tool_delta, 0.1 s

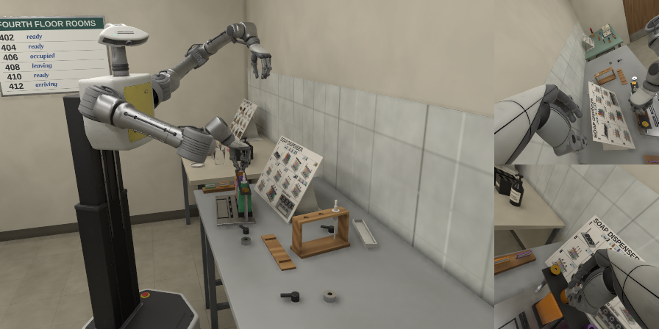R -42 528 1666, 6 100 0, 81 -5 58, 6, tips 16 36 134, 26 59 135, 7 57 136, -12 47 60. L 58 145 1884, 0 100 0, -65 0 76, 33, tips 14 -26 134, 25 -75 136, 7 -75 135, -11 -44 71. Base. Camera 1550, -1 30 96, 100 3 0

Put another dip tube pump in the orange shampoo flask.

R500500500500500500503t500498500i500503500m500504500r500500500 L500500500t500501500i500500500m500499500r500500500 B500500500
